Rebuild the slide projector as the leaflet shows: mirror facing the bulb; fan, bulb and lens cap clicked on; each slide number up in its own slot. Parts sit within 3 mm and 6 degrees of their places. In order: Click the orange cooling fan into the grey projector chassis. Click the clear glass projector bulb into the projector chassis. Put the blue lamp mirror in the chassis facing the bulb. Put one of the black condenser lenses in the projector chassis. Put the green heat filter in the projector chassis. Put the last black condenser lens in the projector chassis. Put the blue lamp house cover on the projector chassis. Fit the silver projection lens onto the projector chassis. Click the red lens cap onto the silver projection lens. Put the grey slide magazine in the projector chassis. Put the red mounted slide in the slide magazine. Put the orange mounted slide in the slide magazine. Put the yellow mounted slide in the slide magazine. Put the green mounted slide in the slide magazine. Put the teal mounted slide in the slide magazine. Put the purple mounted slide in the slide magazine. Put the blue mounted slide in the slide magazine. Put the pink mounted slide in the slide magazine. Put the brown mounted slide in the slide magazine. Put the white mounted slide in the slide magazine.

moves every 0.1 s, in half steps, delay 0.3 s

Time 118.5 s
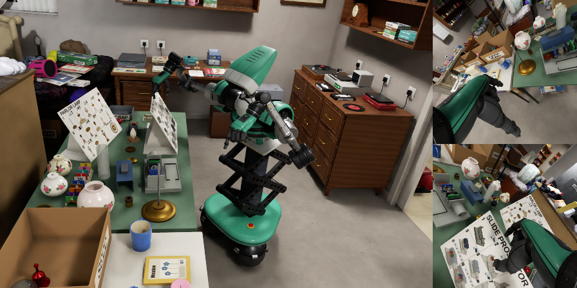C527 R440661696500600499421500438040t515509624i515584625m507544574r490540566l478539559e471667776 L537662568500600500579500561072t515512623i515394624m506457575r490460567l479461560e613677576

B499500486
B498501472
B496501459
B495502447
B495502437
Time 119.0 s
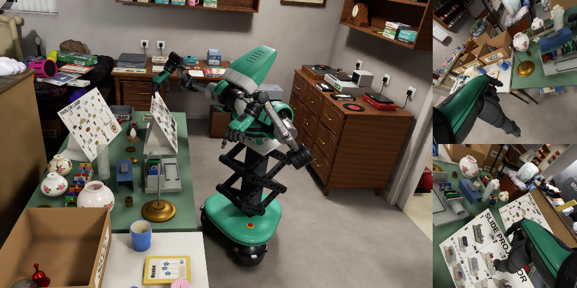C527 R440661702500600500419500442040t515509624i515584625m507544574r490540566l478539559e474667781 L532663570500600500581500558072t515512623i515394624m506457575r490460567l479461560e608677575

B495502429
B494502426
B494503426
B494503429
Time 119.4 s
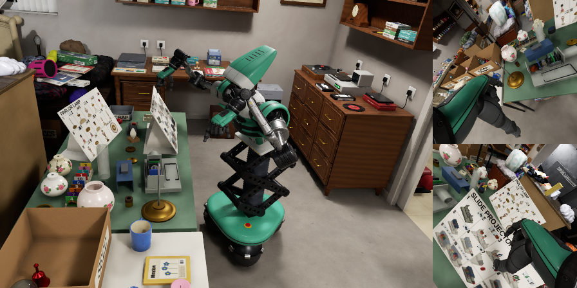C527 R444661728500600500410500457040t515509624i515584625m507544574r490540566l478539559e492667800 L511662582500600500590500543072t515512623i515394624m506457575r490460567l479461560e587677573

B494502435
B495502444
B497501456
B498501469
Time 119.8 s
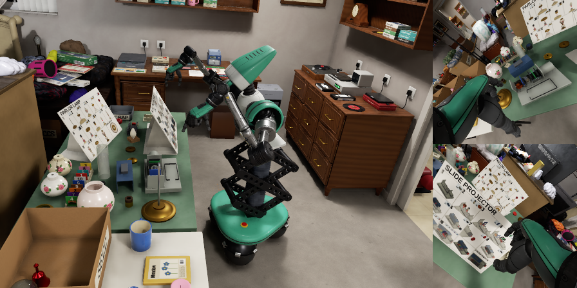C527 R453661754500600499403500474040t515509624i515584625m507544574r490540566l478539559e510667814 L492662598500600500597500525072t515512623i515394624m506457575r490460567l479461560e567677575

B499500484
hold
hold
hold
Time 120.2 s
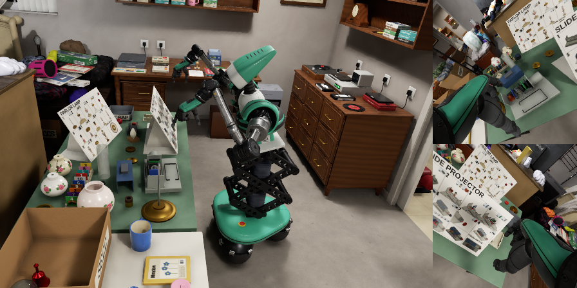C527 R461661770500600499401500486040t515509624i515584625m507544574r490540566l478539559e528667824 L481662610500600500599500513072t515512623i515394624m506457575r490460567l479461560e550677579

L485510496t500496501i500503501e506496498
L466520491497500500500t500495501i500504501e509490496
L442534486496498501500t500496501i500504501e503488498
L424548482494496499500t500496501i500505501e485500504
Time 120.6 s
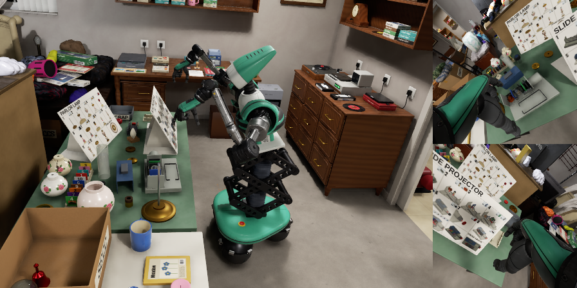C527 R461661770500600499401500486040t515509624i515584625m507544574r490540566l478539559e528667824 L480663610500600500599500513070t515511623i515395624m506457575r490460567l479461560e551676579

L414554479494496499500t500491502i500509502m500500499r500500499l500500499
L412556479494498499500t500497500i500503500l500500499
L412556479493498500500t500496501i500504501
L414558479491496502500t500490501i500511501m500500497r500499498l500500498
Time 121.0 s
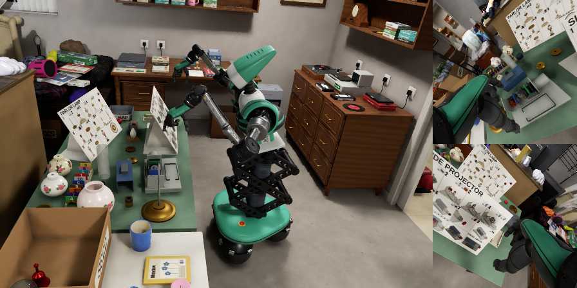C527 R461662770500600500401500486040t515509624i515584625m507544574r490540566l478539559e528667824 L465672606501600496599499515060t515505625i515403626m506457575r490460566l479461560e547676580

L414558479491496502500t500501499i500498499m500500501r500500501l500500501
L412558479491496502500m500500501r500500501
L412558479490496500500
L413558478490496500500
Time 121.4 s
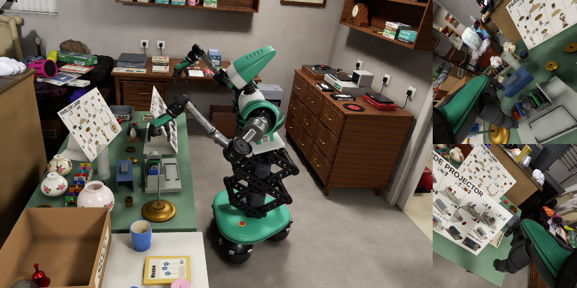C527 R461661770500600500401500486040t515509624i515584625m507544574r490540566l478539559e528667824 L447684601502600491599499517048t515497626i516411627m506457573r490460565l478461558e538680585

L413556478490496500500
L414556479488496501500t500501500
L420550483486496501500
L431544485486494501500
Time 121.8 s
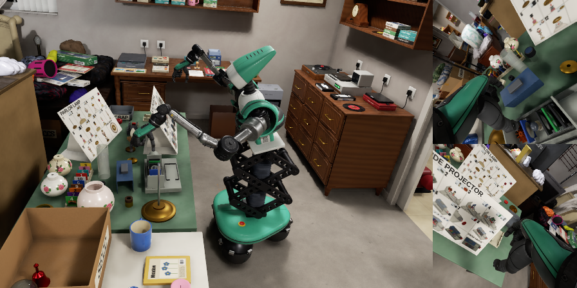C527 R461661770500600500401500486040t515509624i515584625m507544574r490540566l478539559e528667824 L431695597504599486598499520058t515503624i515403625m506457574r490460566l478461560e530682591

L449532488487494500500
L467522492490496500500
L483508498
L494502499497500502500
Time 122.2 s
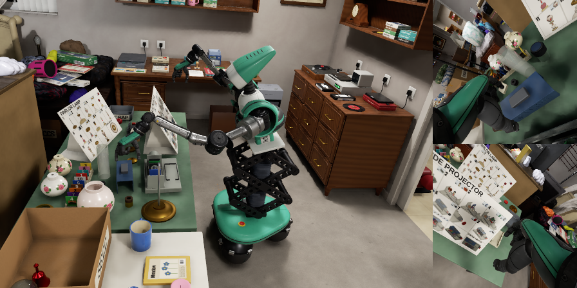C527 R461661770500600500401500486040t515509624i515584625m507544574r490540566l478539559e528667824 L414706592506597477597499524059t515504624i515403625m506457574r490460566l478461560e516680605

hold
hold
hold
hold
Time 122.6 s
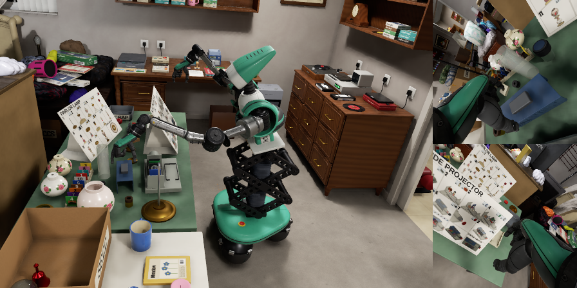C527 R461661770500600500401500486040t515509624i515584625m507544574r490540566l478539559e528667824 L412707591506596474597501524059t515504624i515403625m506457574r490460566l478461560e515680607

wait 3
L500500503
hold
hold
L500498500
hold
L501502502
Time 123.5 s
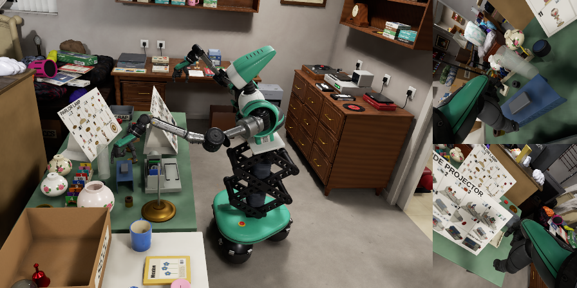C527 R461661770500600500401500486040t515509624i515584625m507544574r490540566l478539559e528667824 L411707592506596474597501524059t515504624i515403625m506457574r490460566l478461560e515680607

L502518506
L502538509
L500556507
L501562504499500498500
L500550503
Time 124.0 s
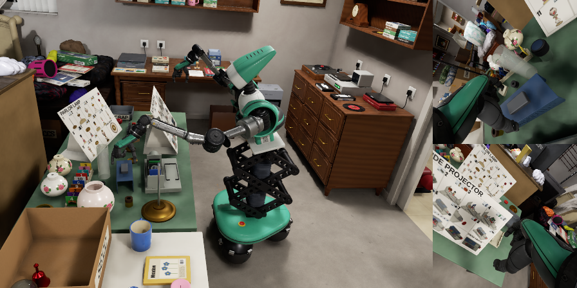C527 R461661770500600500401500486040t515509624i515584625m507544574r490540566l478539559e528667824 L412710593506596474597501524059t515504624i515403625m506457574r490460566l478461560e515681607

L500532500
L500516500
hold
hold
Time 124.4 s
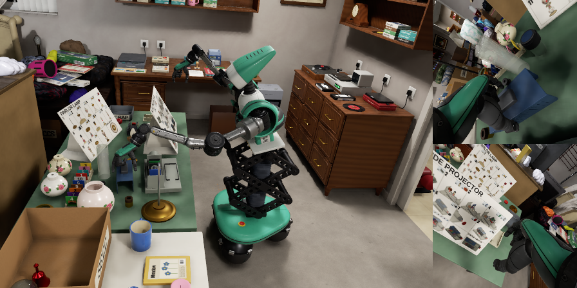C527 R461661770500600500401500486040t515509624i515584625m507544574r490540566l478539559e528667824 L411722593507596474597500524059t515504624i515403625m506457574r490460566l478461560e516686607

Lt500496500i500505500
Lt500494500i500507500
Li500507500
Lt500495500i500507500
Lt500494500i500507500
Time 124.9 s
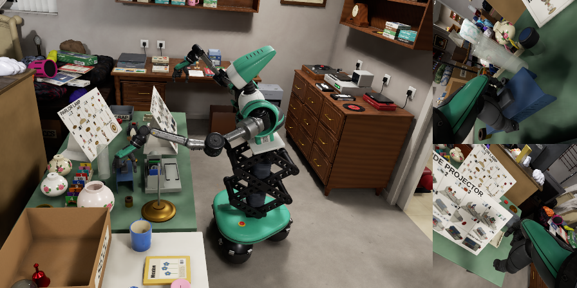C527 R461661770500600500401500486040t515509624i515584625m507544574r490540566l478539559e528667824 L411723593507596474597500524053t515500624i516407625m506457574r490460566l478461560e516687607

Lt500498500i500502500
Lt500488500i500512500m500500499r500500499l501500499
Lt500476499i501524499m500500497r500500497l501500497
Lt501467497i502533496
Lm500500497r500500497l501500497
Lt502466496i503533495m500500497r500500497l501500497
